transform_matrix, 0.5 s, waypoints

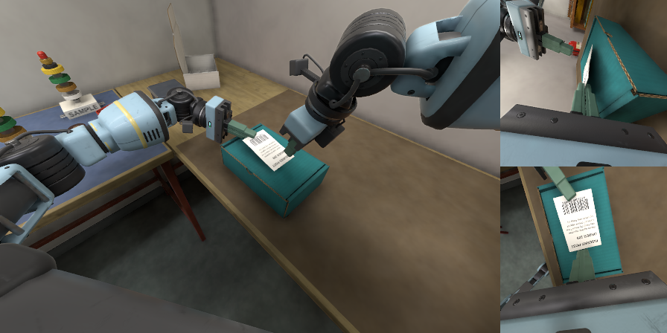R 517 -5 129, 20 27 -94, 81 -58 0, 0. L 585 98 97, -18 -97 -18, 3 18 -98, 0. Base. Head 13 48. Camera 218 17 398, 65 15 -75, 22 -98 0
right matrix: 0.548 0.814 0.196 0.517 0.768 -0.582 0.268 -0.005 0.332 0.003 -0.943 0.129; gripper: 0.000
left matrix: -0.982 0.031 -0.184 0.585 0.187 0.180 -0.966 0.098 0.003 -0.983 -0.183 0.097; gripper: 0.000
base: 0.000 0.000 0.000
head: 0.222 0.844

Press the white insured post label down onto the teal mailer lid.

right matrix: 0.547 0.813 0.199 0.528 0.767 -0.582 0.270 0.009 0.336 0.005 -0.942 0.080
left matrix: -0.982 0.032 -0.184 0.585 0.187 0.181 -0.966 0.098 0.003 -0.983 -0.184 0.085
base: 0.000 -0.001 0.001
head: 0.223 0.844
